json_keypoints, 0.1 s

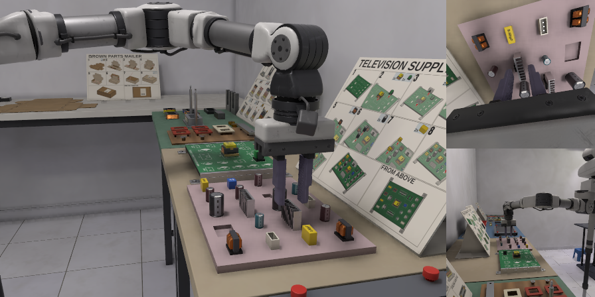R 772 -74 59, 0 0 -100, -98 -21 0, 28. Base. Camera 659 -623 279, 1 97 -25, 100 -1 0
{"arm": {"points": [771.8, -74.6, 179.5, 795.5, -69.0, 59.6, 748.9, -79.0, 59.4]}, "base": [0.0, 0.0, 0.000]}

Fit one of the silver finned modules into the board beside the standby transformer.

{"arm": {"points": [773.2, -75.3, 173.7, 795.8, -69.9, 53.6, 749.2, -80.0, 53.8]}, "base": [0.0, 0.1, 0.000]}
